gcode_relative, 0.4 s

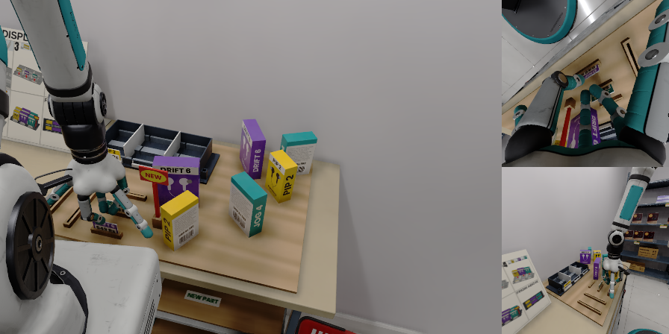R 438 86 76, 0 0 -100, 98 -17 0, 15, tips 0 -16 147, 113 -37 129, 9 12 146, -9 12 146, -112 -37 129. Base. Camera -67 -183 637, 78 -3 -63, 3 -100 9

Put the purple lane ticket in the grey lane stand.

G91 G1 X-0.5 Y-0.5 Z-15.0 A0.0 B0.0 C0.0 S14.3
M100 (thumb) 0.0 1.3 -0.1
